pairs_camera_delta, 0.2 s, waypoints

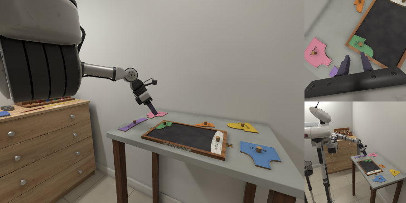R 10 53 715, 52 80 30, 23 20 -95, 33. Base. Camera 282, -1 -98 -21

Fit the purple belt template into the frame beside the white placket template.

position x=-43 y=-3 z=+9 rotation rx=-0.2 ry=-8.3 rz=-1.1 grip=+7 | base forward=+0 left=+0 turn_left=+0.0
